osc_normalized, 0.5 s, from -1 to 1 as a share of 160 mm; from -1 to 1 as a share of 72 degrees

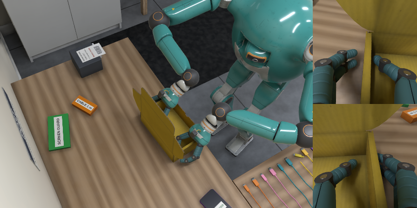R 649 -96 25, 79 -14 -59, -14 -99 4, 30, tips 0 -24 146, 12 23 147, -12 23 147. L 676 120 31, 77 -5 -63, -7 -100 -1, 30, tips 0 24 145, 12 -22 146, -12 -23 146. Base. Camera 1104 431 1199, -37 -40 -84, -75 66 2

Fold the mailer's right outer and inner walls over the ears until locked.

[-0.008, -0.006, 0.091, 0.005, 0.010, 0.005, 0.53, 0.000, 0.000, 0.000, 0.000, 0.000, 0.000, 0.000, 0.000, 0.000, -0.007, -0.004, 0.101, 0.001, 0.010, 0.000, 0.52, 0.000, 0.000, 0.000, 0.000, 0.000, 0.000, 0.000, 0.000, 0.000, 0.000, 0.000, 0.000]
